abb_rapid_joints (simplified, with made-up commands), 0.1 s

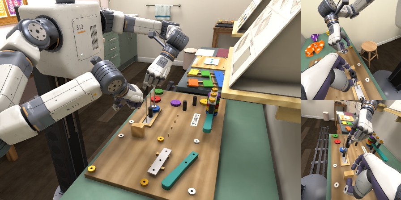R joints 30 58 -34 129 93 -71 1, 350 -133 176, -36 21 -91, 50 86 0, 14, tips 17 26 106, 17 68 107, 6 44 74, -10 40 66, -22 39 60. L joints 76 36 -81 109 114 -66 -17, 374 11 201, -42 0 -91, 0 100 0, 6, tips 15 -31 124, 16 -60 125, 7 -45 63, -10 -42 56, -22 -42 51. Torso joints 738. Base. Camera 687 -747 567, -32 83 -46, 93 36 -1
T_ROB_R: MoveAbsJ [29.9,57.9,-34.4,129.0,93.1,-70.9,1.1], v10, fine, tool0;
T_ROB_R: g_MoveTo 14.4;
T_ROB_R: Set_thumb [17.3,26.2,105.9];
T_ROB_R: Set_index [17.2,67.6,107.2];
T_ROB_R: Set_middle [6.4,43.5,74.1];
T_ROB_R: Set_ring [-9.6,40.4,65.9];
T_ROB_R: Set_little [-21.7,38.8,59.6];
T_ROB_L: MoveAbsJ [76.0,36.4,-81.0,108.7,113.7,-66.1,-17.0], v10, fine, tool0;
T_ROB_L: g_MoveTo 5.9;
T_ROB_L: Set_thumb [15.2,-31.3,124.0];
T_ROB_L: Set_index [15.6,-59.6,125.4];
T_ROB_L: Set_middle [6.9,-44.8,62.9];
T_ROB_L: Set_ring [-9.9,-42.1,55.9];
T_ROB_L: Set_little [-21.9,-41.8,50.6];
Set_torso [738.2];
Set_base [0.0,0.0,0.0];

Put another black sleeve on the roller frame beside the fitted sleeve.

T_ROB_R: Set_thumb [17.2,26.2,105.9];
T_ROB_R: Set_index [16.8,67.5,107.1];
T_ROB_R: Set_middle [6.4,43.6,73.8];
T_ROB_R: Set_ring [-9.7,40.5,65.6];
T_ROB_R: Set_little [-21.7,39.0,59.2];
T_ROB_L: MoveAbsJ [75.6,36.4,-80.9,108.2,114.1,-66.2,-17.4], v20, fine, tool0;
T_ROB_L: g_MoveTo 0.0;
T_ROB_L: Set_thumb [16.2,-41.8,120.9];
T_ROB_L: Set_index [17.0,-49.0,122.0];
T_ROB_L: Set_middle [6.9,-44.8,62.8];
T_ROB_L: Set_ring [-10.4,-41.7,56.5];
T_ROB_L: Set_little [-21.5,-41.8,50.5];
Set_base [0.0,0.1,0.0];
